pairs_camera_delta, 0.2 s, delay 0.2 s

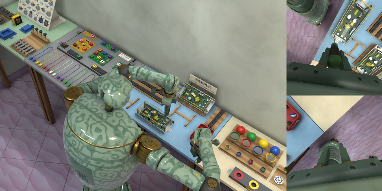R 286 334 1698, -1 66 75, 39 70 -61, 28. L 136 73 1786, -2 67 74, 37 -69 63, 29. Base. Camera 1602, 2 -67 -75

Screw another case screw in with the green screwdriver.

R: position x=+0 y=+0 z=+0 | L: position x=+0 y=-2 z=+2 rotation rx=+0.9 ry=-36.9 rz=-40.4 grip=-10 | base forward=+0 left=+0 turn_left=+0.0
